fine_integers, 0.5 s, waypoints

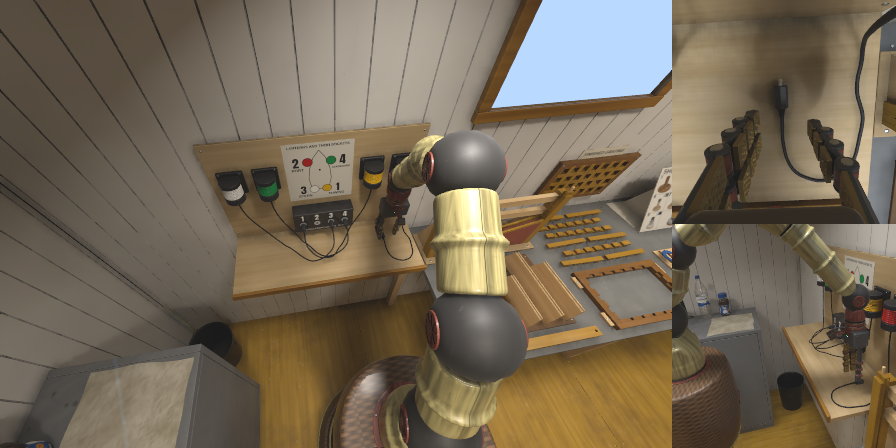R 627 -142 68, 5 0 -100, -4 -100 0, 50. Camera 54 175 877, 62 -12 -77, -19 -98 0
62737,-14232,6750,31393,-576,718,5033

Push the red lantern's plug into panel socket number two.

62893,-14029,6734,31382,-569,725,5034
